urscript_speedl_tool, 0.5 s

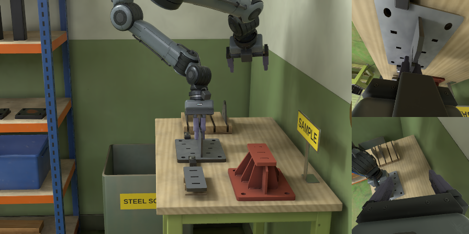R 228 282 1480, 20 74 65, 98 -10 -18, 94. L 81 536 1538, 1 94 -35, 100 0 5, 10. Base. Camera 594, 0 29 96, 100 0 0

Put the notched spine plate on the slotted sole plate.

speedl(in_tool([0.000, 0.000, 0.000, 0.00, 0.00, 0.00]), a=5) # right
rq_move(0) # right
speedl(in_tool([0.000, 0.000, 0.002, 0.00, 0.00, 0.00]), a=5) # left
rq_move(187) # left
set_base([0.000, 0.000, 0.000])
